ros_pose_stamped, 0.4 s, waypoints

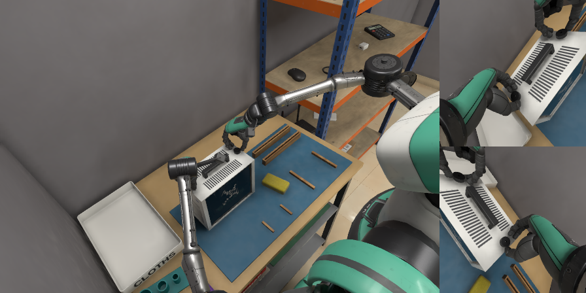R 568 -60 229, -1 0 -100, 93 37 -1, 27, tips 15 26 124, 24 68 125, 6 68 125, -10 41 66, -21 39 60. L 568 149 229, -1 0 -100, -89 45 1, 27, tips 15 -26 124, 23 -67 125, 6 -68 125, -10 -41 66, -21 -39 60. Base. Camera 66 414 957, 54 -43 -72, -69 -71 -10
right_pose: {position: {x: 0.5678, y: -0.0601, z: 0.2290}, orientation: {x: -0.559, y: -0.829, z: 0.002, w: 0.007}}
right_gripper: {position: 0.0269}
right_thumb: {thumb_x: 0.0152, thumb_y: 0.0258, thumb_z: 0.1242}
right_index: {index_x: 0.0238, index_y: 0.0677, index_z: 0.1254}
right_middle: {middle_x: 0.0062, middle_y: 0.0677, middle_z: 0.1255}
right_ring: {ring_x: -0.0096, ring_y: 0.0406, ring_z: 0.0658}
right_little: {little_x: -0.0212, little_y: 0.0390, little_z: 0.0596}
left_pose: {position: {x: 0.5681, y: 0.1486, z: 0.2293}, orientation: {x: 0.526, y: -0.851, z: -0.001, w: 0.005}}
left_gripper: {position: 0.0270}
left_thumb: {thumb_x: 0.0149, thumb_y: -0.0256, thumb_z: 0.1244}
left_index: {index_x: 0.0234, index_y: -0.0675, index_z: 0.1254}
left_middle: {middle_x: 0.0063, middle_y: -0.0677, middle_z: 0.1255}
left_ring: {ring_x: -0.0096, ring_y: -0.0405, ring_z: 0.0664}
left_little: {little_x: -0.0214, little_y: -0.0392, little_z: 0.0598}
base: {forward: 0.0000, left: 0.0000, turn_left: 0.000}

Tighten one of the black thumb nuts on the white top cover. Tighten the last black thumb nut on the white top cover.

right_pose: {position: {x: 0.5582, y: -0.0500, z: 0.2301}, orientation: {x: -0.560, y: -0.829, z: 0.002, w: 0.005}}
right_gripper: {position: 0.0263}
right_thumb: {thumb_x: 0.0155, thumb_y: 0.0260, thumb_z: 0.1243}
right_index: {index_x: 0.0234, index_y: 0.0672, index_z: 0.1251}
right_middle: {middle_x: 0.0065, middle_y: 0.0672, middle_z: 0.1249}
right_little: {little_x: -0.0210, little_y: 0.0390, little_z: 0.0597}
left_pose: {position: {x: 0.5676, y: 0.1494, z: 0.2296}, orientation: {x: 0.526, y: -0.850, z: 0.000, w: 0.005}}
left_gripper: {position: 0.0264}
left_thumb: {thumb_x: 0.0152, thumb_y: -0.0262, thumb_z: 0.1244}
left_index: {index_x: 0.0234, index_y: -0.0676, index_z: 0.1254}
left_middle: {middle_x: 0.0063, middle_y: -0.0675, middle_z: 0.1254}
left_little: {little_x: -0.0211, little_y: -0.0386, little_z: 0.0593}
base: {forward: 0.0000, left: 0.0002, turn_left: 0.000}
